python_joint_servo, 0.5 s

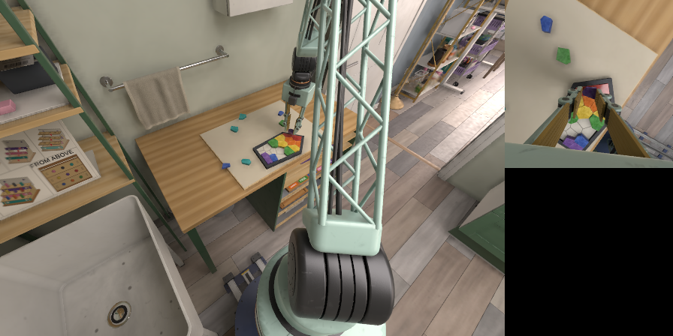R joints 42 44 108 0 27 28, 587 -498 86, 0 -1 -100, -94 -35 0, 35. Torso joints 160. Base. Camera 41 164 784, 50 -38 -77, -60 -80 0
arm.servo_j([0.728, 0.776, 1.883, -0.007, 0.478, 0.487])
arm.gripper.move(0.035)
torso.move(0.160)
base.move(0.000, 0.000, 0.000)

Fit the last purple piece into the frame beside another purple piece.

arm.servo_j([0.659, 0.746, 1.974, 0.002, 0.423, 1.292])
arm.gripper.move(0.021)
